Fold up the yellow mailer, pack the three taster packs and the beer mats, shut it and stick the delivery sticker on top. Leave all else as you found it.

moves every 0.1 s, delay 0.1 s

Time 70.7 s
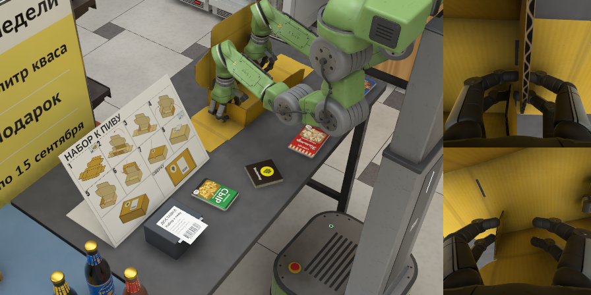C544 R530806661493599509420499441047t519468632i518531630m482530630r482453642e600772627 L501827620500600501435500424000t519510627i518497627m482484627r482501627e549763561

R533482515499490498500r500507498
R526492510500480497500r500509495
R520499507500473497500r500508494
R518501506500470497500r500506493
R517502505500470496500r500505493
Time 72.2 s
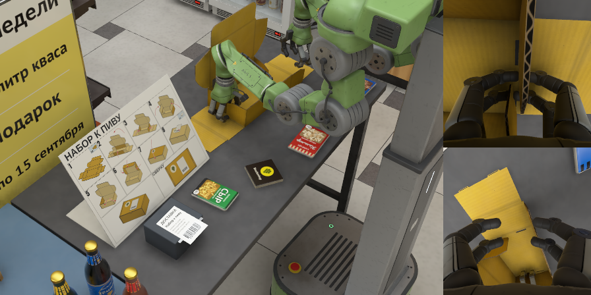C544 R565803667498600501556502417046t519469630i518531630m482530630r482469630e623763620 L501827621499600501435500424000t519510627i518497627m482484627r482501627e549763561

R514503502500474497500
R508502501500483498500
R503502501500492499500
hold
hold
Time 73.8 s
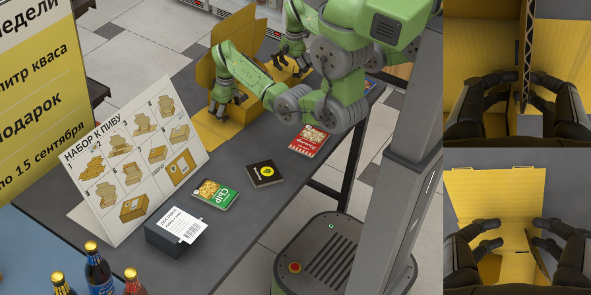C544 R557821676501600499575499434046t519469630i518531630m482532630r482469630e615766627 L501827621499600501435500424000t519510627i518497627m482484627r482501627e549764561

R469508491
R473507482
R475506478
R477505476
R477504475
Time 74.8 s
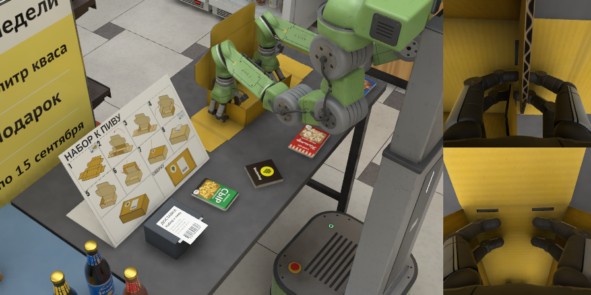C544 R536824658500600500575500434046t519469630i518531630m482530631r482470630e605767626 L501827621499600501435500424000t519510627i518497627m482484627r482501627e549763561

R485481486
R478480479m500501500
R475484475
R481490480
hold
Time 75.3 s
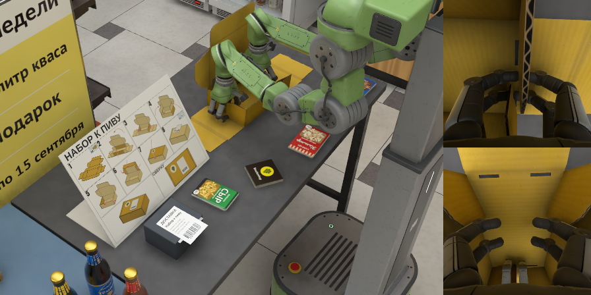C544 R526815647500600500575500434046t519469630i518531630m482531631r482469630e598763624 L501827621499600501435500424000t519510627i518497627m482484627r482501627e549763561

R507500510
R519500525
R524500530
R523500528
R515499520
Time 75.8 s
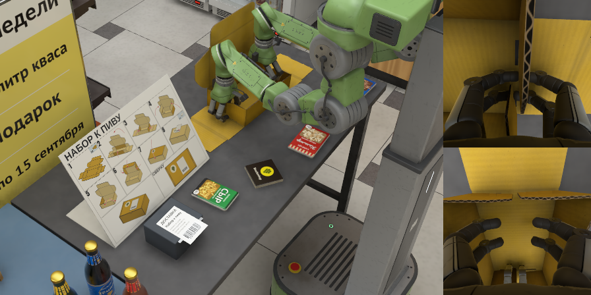C544 R535814657499600499575500434046t519469630i518531630m482531631r482469630e604764626 L501827621499600501435500424000t519510627i518497627m482484627r482501627e549763561

R507497511
R502490505
R499482502
R499476501
R502476504500502499500
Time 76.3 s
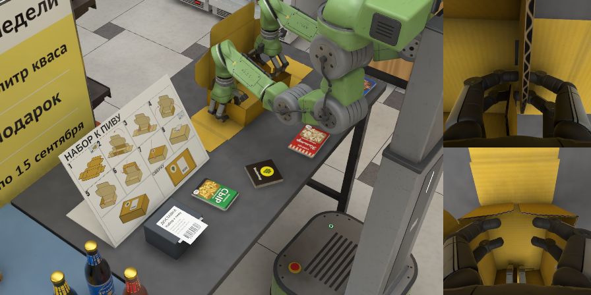C544 R538807660499600500575500434046t519469630i518531630m482531631r482469630e605760627 L501827621499600501435500424000t519510627i518497627m482484627r482501627e549763561

R509484513500513499500
R516493522500524499500
R519499525499529499500
R520502525498530500500
R519507525497530500500
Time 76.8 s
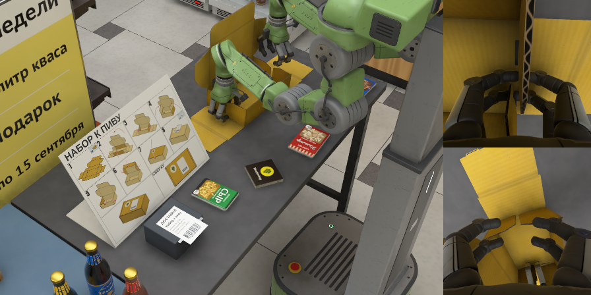C544 R547802670499600498543499409046t519469630i518531630m482531631r482469630e608760629 L501827621499600501435500424000t519510627i518497627m482484627r482501627e549763561

R519511525495529500500
R518512525493529500500
R518514525493529500500
R518515524493529500500
R518516523493529501500
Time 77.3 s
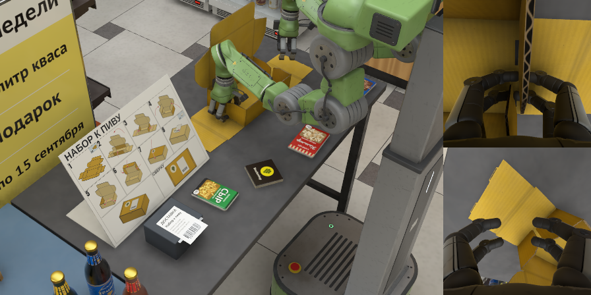C544 R557809683495599488489487402046t519469630i518531630m482531631r482469630e611764636 L501827621499600501435500424000t519510627i518497627m482484627r482501627e549763561

R517518521493529501500
R516522520493529501500
R514524518494530500500
R512524516494527500500
R507519510496517500500
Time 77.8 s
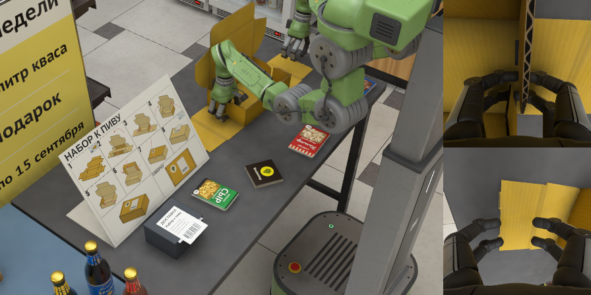C544 R566820693484597480440475424046t519469630i518531630m482531631r482469630e615770640 L501827621499600501435500424000t519510627i518497627m482484627r482501627e549763561

R502513503
R499506500501501500500
R498502500
hold
hold
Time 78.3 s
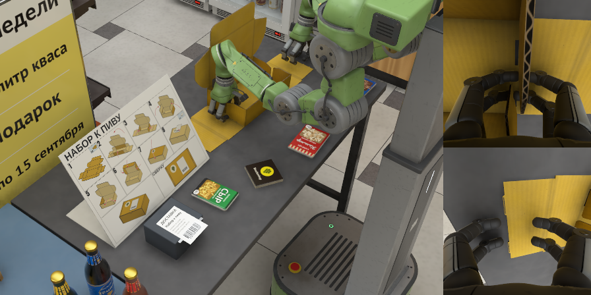C544 R567823694483597481436474428046t519469630i518531630m482531631r482469630e615772640 L501827621499600501435500424000t519510627i518497627m482484627r482501627e549763561

R495504499500499500500
R492506497
R491505494
R491502493
R493502494
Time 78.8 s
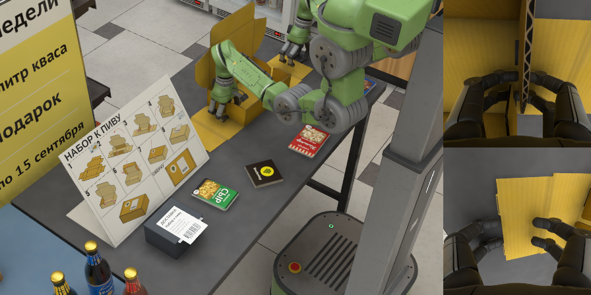C544 R564824692483597481437475427048t519467630i518531630m482531631r482468630e615772639 L501827621499600500435500424000t519510627i518497627m482485627r482501627e549763561

Rt500502500r500501500
R497501498497500502500t500504500r500503500
R497499498495500504500t500505500
R497497499492500506500r500504500
R498495499491500507500t500506500
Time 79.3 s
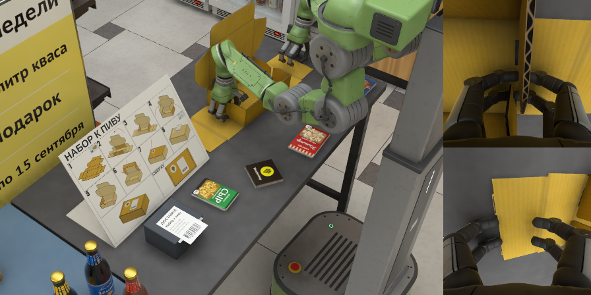C544 R564823691479595476438467429049t519466631i518531630m482531631r482466631e615772641 L501827621499600500435500424000t519510627i518497627m482485627r482501627e549763561

R498493499491500508500t500505500i500498500m500497499r500505499
R498494499491500507500t500506499i500494499m500493498r500508498
R497494498492500507500
R496493498493500506500
R496493497495500504500m500499499
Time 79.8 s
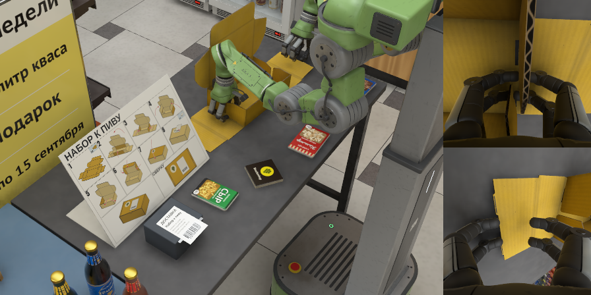C544 R564819692467587463443451434043t519467631i518526629m482525629r482468631e616770645 L501827621499600500435500424000t519510627i518497627m482485627r482501627e549763561

R495493495t500504499i500501500m500501500r500505499
R494492494t500502500i500503501m500503501r500503500
R493490493m500503501r500502500
R492490492t500501501i500503501m500503501r500501501
R492490492r500501500
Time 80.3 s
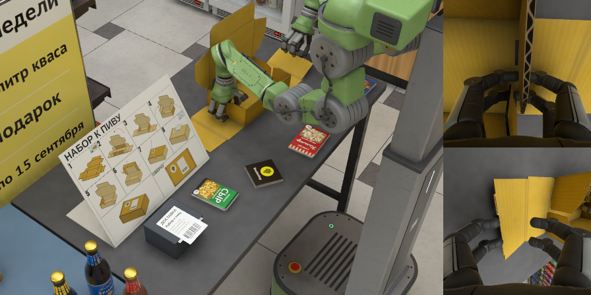C544 R563814691466586462443449435046t519466631i518528630m482527630r482467631e616769645 L501827621499600500435500424000t519510627i518497627m482485627r482501627e549763561

R491491491i500502500m500502500
R491492491
R490493490t500504499i500500499r500504499
R490494490i500499500m500499500r500505499
R490494489t500504500i500498500
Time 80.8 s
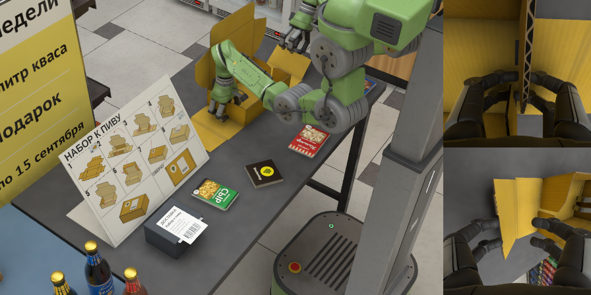C544 R560808687466586462444449435045t519468630i518529630m482529630r482469629e615768644 L501827621499600500435500424000t519510627i518497627m482485627r482501627e549763561

R490495489m500498499
R490496489m500499500
R492498492499499500500i500501500m500501500
R505505507502500497500r500500501
R517514522505500495500t500499501r500499501
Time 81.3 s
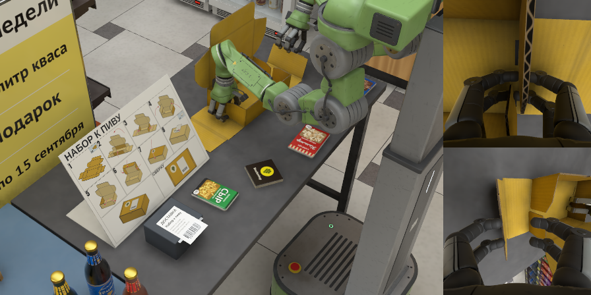C544 R558806685468587463443451434042t519471630i518529630m482528630r482471629e615767643 L501827621499600501435500424000t519510627i518497627m482484627r482501627e549763561

R519524525508500493500t500499501i500502501m500503501r500498501
R515531520509500492500m500502501r500498501
R507532511510500491500t500499500i500502500
R501528504510500492500
R499519500507500494500
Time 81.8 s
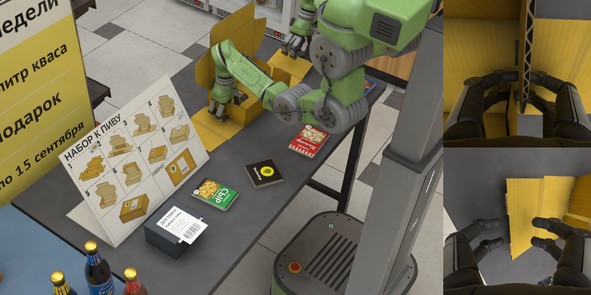C544 R566821694481595477438470428046t519469631i518531631m482531631r482469631e615771642 L501827621499600500435500424000t519510627i518497627m482484627r482501627e549763561

R499509500
R499503500502500499500
hold
hold
R498500501
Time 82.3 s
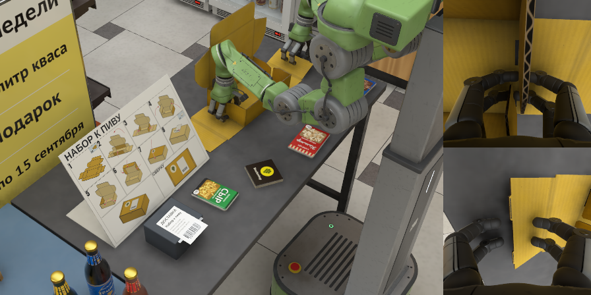C544 R566823694483597481437474427046t519469631i518531630m482531631r482469631e615772640 L501827621499600501435500424000t519510627i518497627m482484627r482501627e549763561

R497501500499500500500
R493501493497501502500
R488501486494501505500
R485501483493500506500
R484500483493500506500
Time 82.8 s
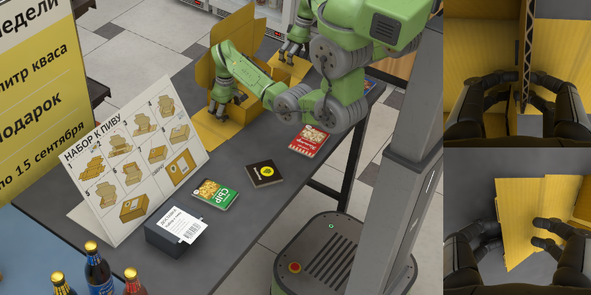C544 R562823689477594474438465429046t519469631i518531630m482531631r482469631e615773640 L501827621499600501435500424000t519510627i518497627m482485627r482501627e549763561

R483498482494500505500
R483498482495500503500
R486494485497500502500
R488490489
R489486490t500502500
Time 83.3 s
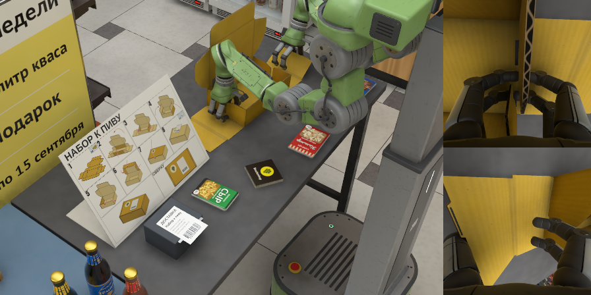C544 R555820680472591468440458432048t519467631i518531630m482531631r482468631e614773638 L501827621499600500435500424000t519510627i518497627m482485627r482501627e549763561

R490483490
R491482490t500502500r500502499
R490480490t500502500 Lm500507499r500494498
R488479488t500503500
R485478485r500502499
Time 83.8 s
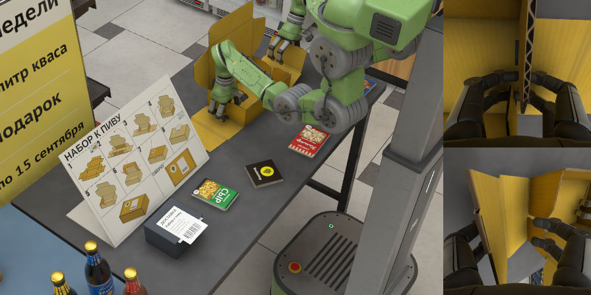C544 R550809675472591468440458432047t519469631i518531630m482531631r482468630e613771636 L501827621499600500435500424000t519510627i518497627m482485627r482500627e549763561

R483479483
R482481481r500502500
R480484479r500500501
R478486477
R478488476t499501499
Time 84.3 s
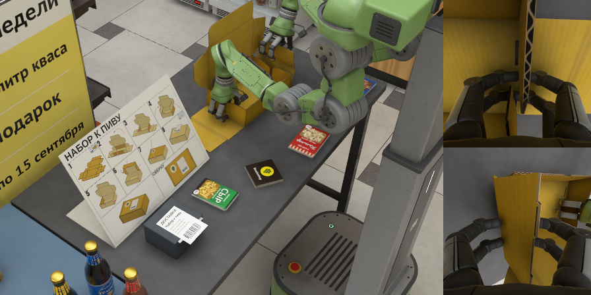C544 R541799664472591468440458432046t519470631i518531630m482531631r482469631e609769634 L501827621499600500435500424000t519510627i518497627m482485627r482500627e549763561

R478492477 L502515498
R481498480
R484501484
R490503490t501500500
R495502496t501499500
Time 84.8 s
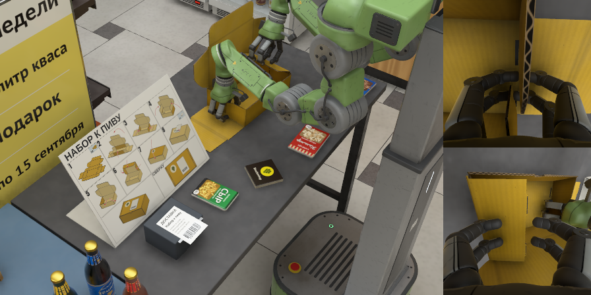C544 R532797655472591468440458432045t518470630i518531630m482531631r482468631e606770632 L501827621499600500435500424000t519510627i518497627m482486627r482500627e549763561

hold
R498502500r500502500
R498502500
hold
R498501499500499500500
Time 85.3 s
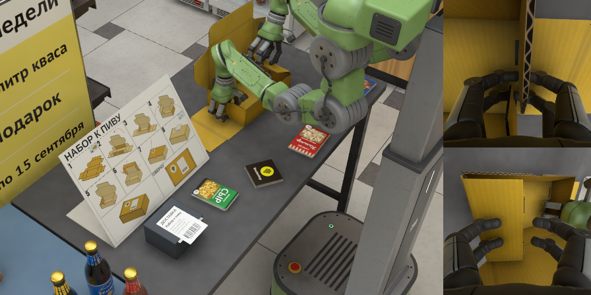C544 R532797654472591468440458432046t519469630i518531630m482531631r482469630e606770632 L501827621499600500435500424000t519510627i518497627m482486627r482500627e549763561

R497503496503493502500
R495505493505487503500
R494506492507484503500r500501501
R494506493508483503500t500500501
R494508494508482502500
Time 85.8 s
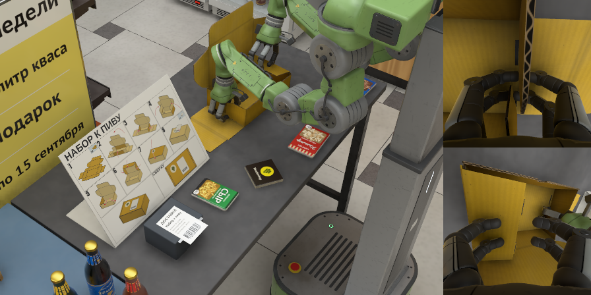C544 R530799651475592472459463416046t519469630i518531630m482531631r482470631e605770630 L501827621499600500435500424000t519510627i518497627m482486627r482500627e549763561

R494509495508482502500r500499500
R494510496508483502500
R494511497508483501500
R494513498507482500500
R495514499507482500500t500499501
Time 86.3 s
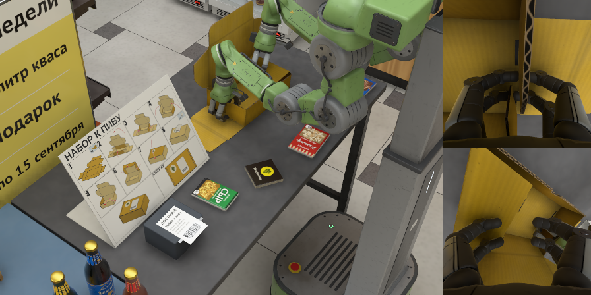C544 R528804649482596479490477403045t519470630i518531630m482531631r482469631e603769628 L501827621499600501435500424000t519510627i518497627m482485627r482500627e549763561

R496516500508482499500
R497516501508482499500t499498501
R498517502507482499500
R499517503506482499500
R500518505506482498500
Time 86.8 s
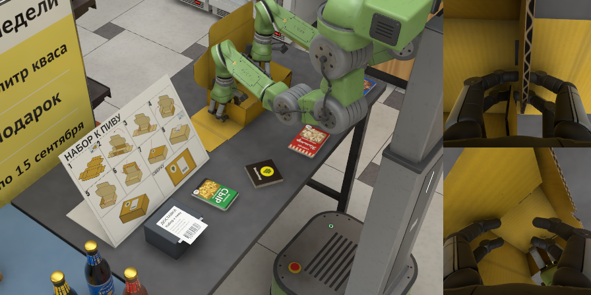C544 R527811649489599488523491403046t518469631i518531630m482531631r482469631e602769627 L501827621499600501435500424000t519510627i518497627m482485627r482500627e549763561

R502519506506482497500t500499500
R504520508506482497500
R505517509505482497500
R507515509505482497500
R507513510504482498500
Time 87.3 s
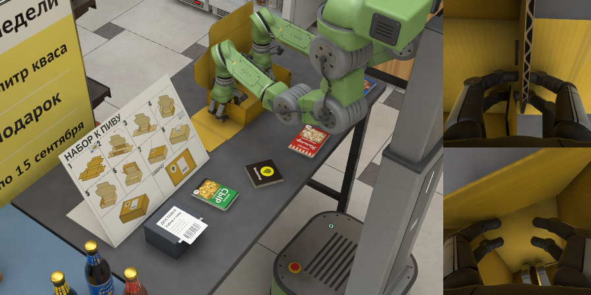C544 R530820653498600497555499416046t518469631i518531630m482531631r482469631e602770626 L501827621499600501435500424000t519510627i518497627m482485627r482500627e549763561

R508511510503482498500t501499500
R509509510502483498500
R509508510501488499500
R509507511500493499500
R507504510
